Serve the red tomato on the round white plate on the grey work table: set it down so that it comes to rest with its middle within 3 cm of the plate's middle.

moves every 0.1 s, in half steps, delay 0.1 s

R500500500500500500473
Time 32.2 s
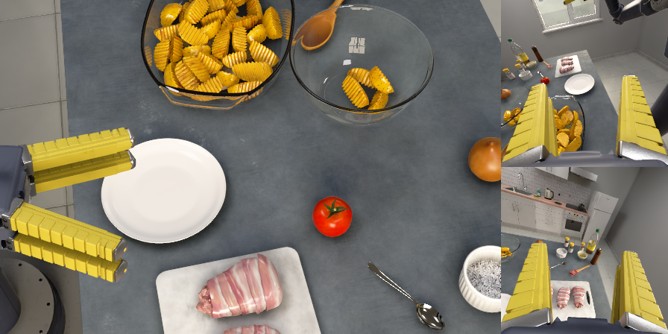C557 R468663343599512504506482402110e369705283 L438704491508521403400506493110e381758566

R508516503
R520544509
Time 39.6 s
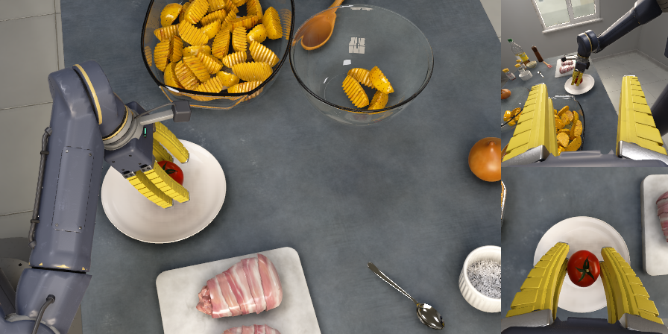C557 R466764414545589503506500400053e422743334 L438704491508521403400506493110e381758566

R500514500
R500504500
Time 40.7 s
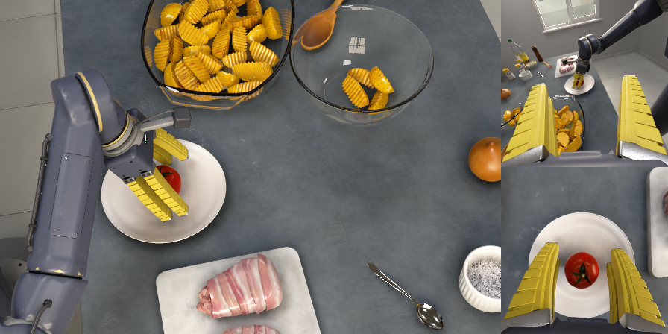C557 R466765414545589503506500400083e421744334 L438704491508521403400506494110e381758566

R493458500
R487432501
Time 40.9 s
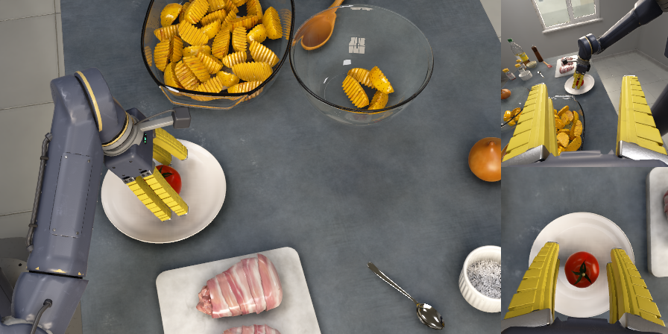C557 R465763414545589503506500400083e424740334 L438704491508521403400506494110e381758566

R481418499
R480418498
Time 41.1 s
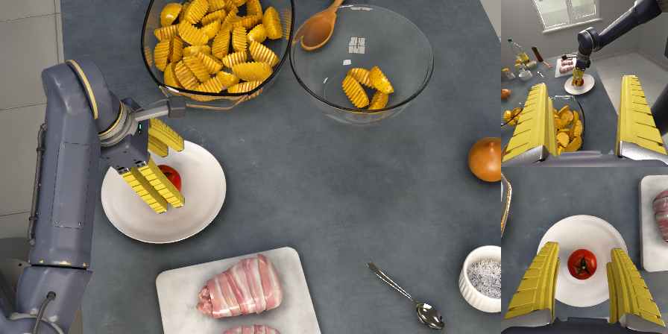C557 R464755414546589503506500400083e430731333 L438704491508521403400506494110e381758566

R480426498
R487450498e531422490
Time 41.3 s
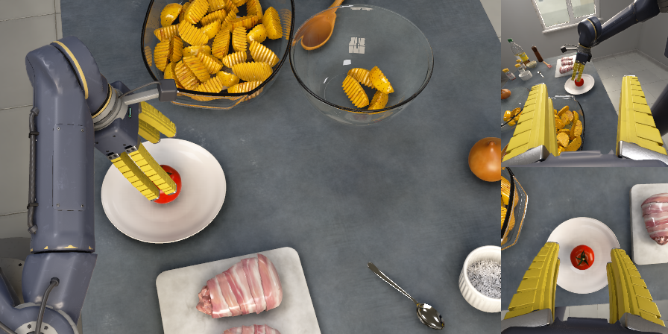C557 R461746414546589503506500400083e435721331 L438704491508521403400506494110e381758566

R493478500
hold
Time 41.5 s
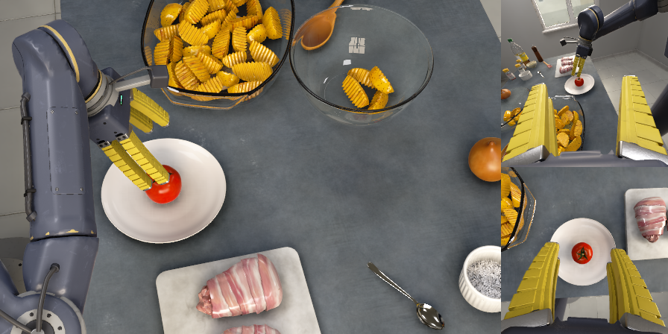C557 R460741414546589503506500400083e437716331 L438704491508521403400506494110e381758566

R500500500
hold
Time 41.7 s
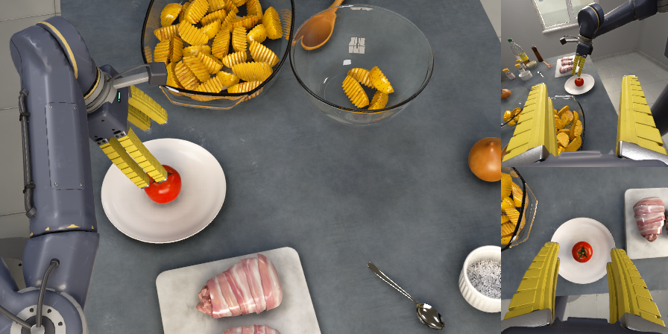C557 R460741414545589503506500400083e437716331 L438704491508521403400506494110e381758566

hold
hold
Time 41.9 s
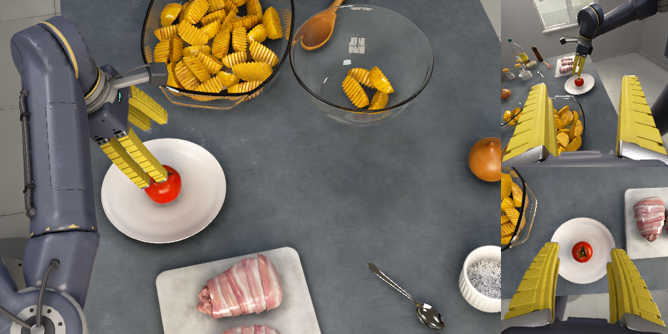C557 R460741414545589503506500400083e437716331 L438704491508521403400506494110e381758566

hold
hold
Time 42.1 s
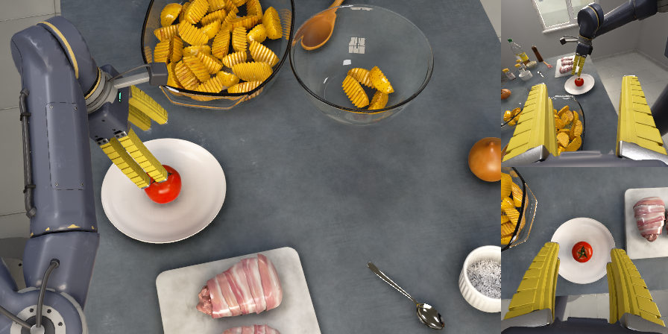C557 R460741414545589503506500400083e437716331 L438704491508521403400506494110e381758566

hold
hold
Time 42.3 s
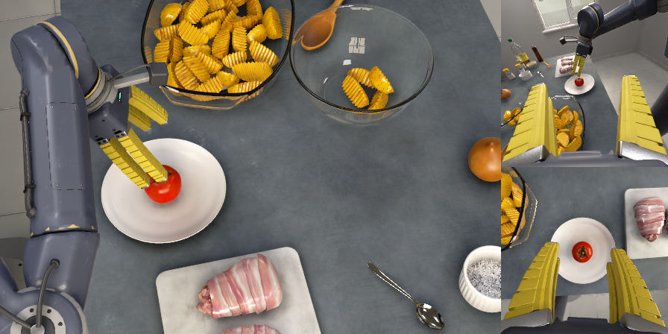C557 R460741414545589503506500400083e437716331 L438704491508521403400506494110e381758566

hold
hold
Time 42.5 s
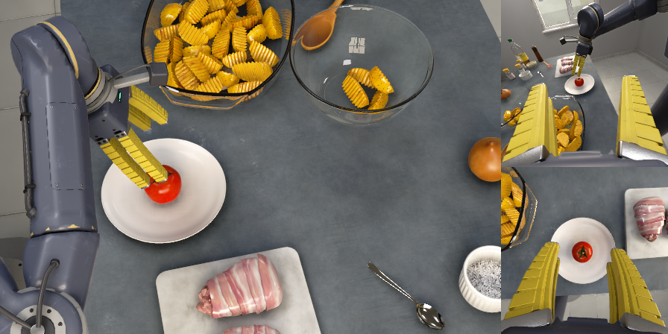C557 R460741414545589503506500400083e437716331 L438704491508521403400506494110e381758566

done
